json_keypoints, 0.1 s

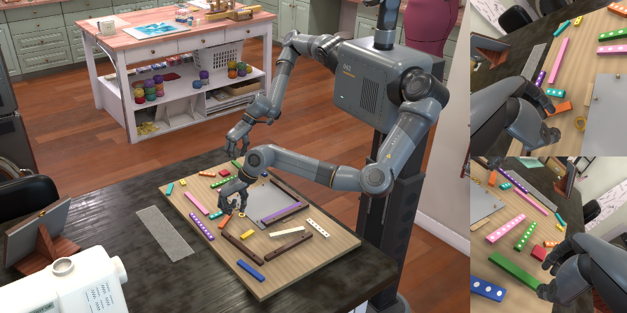R 412 -334 73, 3 0 -100, 100 4 3, 24, tips 17 27 124, 25 67 125, 6 67 124, -13 40 66. L 586 -32 71, -7 13 -99, -82 56 13, 24, tips 16 -26 124, 25 -67 125, 6 -67 125, -13 -40 67. Base. Camera 1130 1016 997, -40 -76 -52, -88 48 -2
{"right": {"points": [408.1, -333.7, 193.4, 390.2, -334.5, 72.7, 434.1, -332.8, 74.2], "thumb": [16.8, 26.6, 123.5], "index": [25.3, 66.9, 125.0], "middle": [5.6, 67.3, 124.4], "ring": [-13.1, 40.4, 66.4]}, "left": {"points": [594.4, -47.2, 189.8, 568.0, -19.5, 73.9, 604.5, -44.2, 68.2], "thumb": [16.4, -26.3, 123.7], "index": [25.3, -67.0, 125.2], "middle": [5.6, -67.4, 124.9], "ring": [-13.1, -40.2, 66.7]}, "base": [0.0, 0.0, 0.000]}

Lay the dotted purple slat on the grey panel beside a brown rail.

{"right": {"points": [408.0, -333.9, 193.4, 389.8, -334.6, 72.8, 434.2, -332.9, 74.2], "thumb": [16.9, 26.8, 123.5], "index": [25.5, 67.7, 125.1], "middle": [5.6, 67.3, 125.3], "ring": [-13.2, 40.4, 66.5]}, "left": {"points": [620.5, -51.2, 190.1, 594.5, -30.5, 72.7, 634.4, -49.6, 68.9], "thumb": [16.5, -26.1, 123.7], "index": [24.9, -66.8, 125.1], "ring": [-13.1, -40.2, 66.8]}, "base": [-0.1, 0.0, 0.000]}
